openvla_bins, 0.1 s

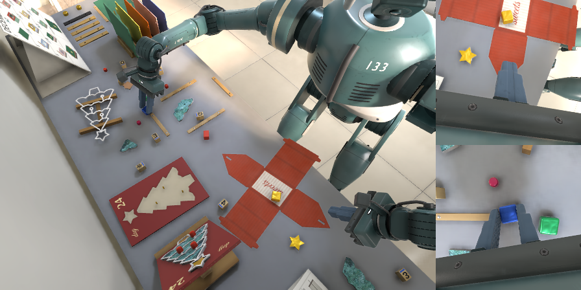R -245 -130 1007, -21 73 66, -74 -55 38, 25. L 280 160 705, -43 7 90, 64 -68 36, 0. Base. Camera 816, -6 -50 -86

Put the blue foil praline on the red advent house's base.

130 124 121 128 128 128 53 128 128 128 128 128 128 5 128 128 128
